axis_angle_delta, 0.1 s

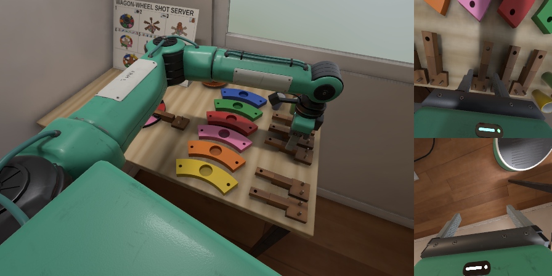R 337 -471 968, 0 0 -100, 0 100 0, 110. L 571 9 858, 0 0 -100, 99 12 0, 46. Base. Head 32 50. Camera 120 38 1317, 54 34 -77, 52 -85 0

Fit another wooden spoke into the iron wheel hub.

right position: 0.0 0.0 0.0; rotation: -0.51 -0.86 0.03 0.1
left position: 0.2 -0.6 0.0; rotation: -0.73 -0.69 0.01 0.3
base: 0.0 0.0 0.0
